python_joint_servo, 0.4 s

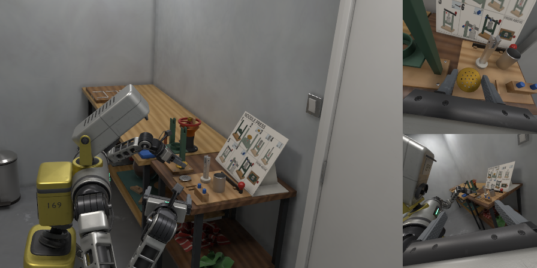R joints 7 50 48 124 -40 86 -17, 275 -269 1110, 25 97 -7, 95 -26 -15, 110. L joints -2 57 18 131 -139 75 32, 458 388 916, 81 10 -57, 12 -99 0, 54. Torso joints 295. Base. Camera 41 -1432 1746, 25 91 -34, 97 -24 7
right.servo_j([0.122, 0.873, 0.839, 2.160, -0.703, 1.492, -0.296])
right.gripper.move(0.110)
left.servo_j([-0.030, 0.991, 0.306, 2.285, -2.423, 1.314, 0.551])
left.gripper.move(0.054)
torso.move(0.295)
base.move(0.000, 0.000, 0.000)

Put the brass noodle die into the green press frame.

left.servo_j([-0.306, 0.798, 0.779, 2.243, -2.310, 1.071, 0.217])
left.gripper.move(0.044)
